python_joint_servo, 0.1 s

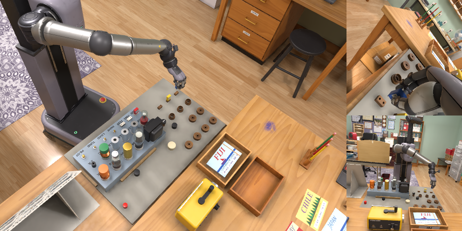R joints 101 -2 57 68 -107 -62 95, 598 84 83, 0 0 -100, 97 -25 0, 7, tips 13 29 104, 19 50 105, 4 48 105, -8 34 49. Torso joints 686. Base. Camera 864 -747 1089, -17 54 -82, 89 44 11
arm.servo_j([1.755, -0.031, 1.000, 1.184, -1.872, -1.075, 1.659])
arm.gripper.move(0.007)
arm.move_thumb(0.013, 0.029, 0.104)
arm.move_index(0.019, 0.050, 0.105)
arm.move_middle(0.004, 0.048, 0.105)
arm.move_ring(-0.008, 0.034, 0.049)
torso.move(0.686)
base.move(0.000, 0.000, 0.000)

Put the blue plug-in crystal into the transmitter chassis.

arm.servo_j([1.859, 0.059, 1.036, 1.312, -1.835, -1.110, 1.626])
arm.gripper.move(0.000)
arm.move_thumb(0.013, 0.042, 0.099)
arm.move_index(0.019, 0.044, 0.103)
arm.move_middle(0.004, 0.041, 0.102)
arm.move_ring(-0.008, 0.035, 0.048)
